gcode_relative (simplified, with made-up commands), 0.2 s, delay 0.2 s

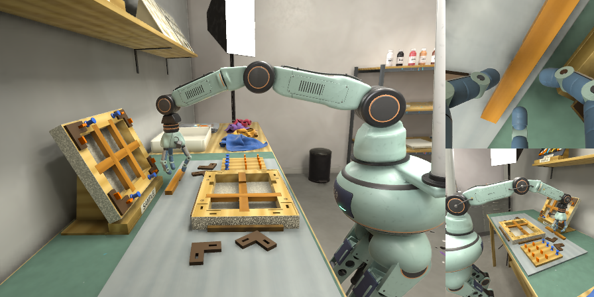R 663 -132 61, -1 1 -100, 100 -3 -1, 47, tips 0 -32 146, 27 16 146, -28 16 146. Base. Camera 417 848 398, 5 -97 -26, -100 -5 -4

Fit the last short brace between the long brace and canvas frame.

G91 G1 X0.0 Y0.0 Z0.0 A0.0 B0.0 C0.0 S47.7
